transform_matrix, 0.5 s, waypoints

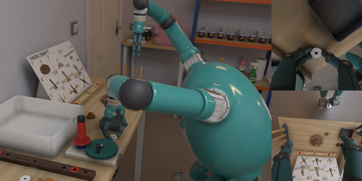R 390 -202 296, 0 0 -100, 0 100 0, 126, tips 0 -75 146, 12 74 147, -12 74 147. L 434 160 16, 0 1 -100, -80 -61 -1, 23, tips 0 21 145, 12 -19 146, -12 -19 146. Base. Camera 263 1107 617, 9 -92 -38, -99 -12 6
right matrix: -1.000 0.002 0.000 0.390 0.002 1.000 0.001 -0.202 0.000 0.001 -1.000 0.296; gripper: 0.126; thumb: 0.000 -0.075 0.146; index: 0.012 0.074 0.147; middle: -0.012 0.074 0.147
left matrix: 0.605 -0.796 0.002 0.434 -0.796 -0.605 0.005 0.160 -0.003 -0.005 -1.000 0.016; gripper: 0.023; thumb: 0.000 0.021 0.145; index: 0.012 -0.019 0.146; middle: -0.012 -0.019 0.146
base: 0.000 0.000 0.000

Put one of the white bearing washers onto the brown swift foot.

right matrix: -1.000 0.002 0.000 0.391 0.002 1.000 0.001 -0.201 0.000 0.001 -1.000 0.296
left matrix: 0.605 -0.796 0.004 0.434 -0.796 -0.605 0.008 0.116 -0.004 -0.008 -1.000 0.066; gripper: 0.008; thumb: 0.000 0.009 0.141; index: 0.012 -0.010 0.143; middle: -0.012 -0.010 0.143
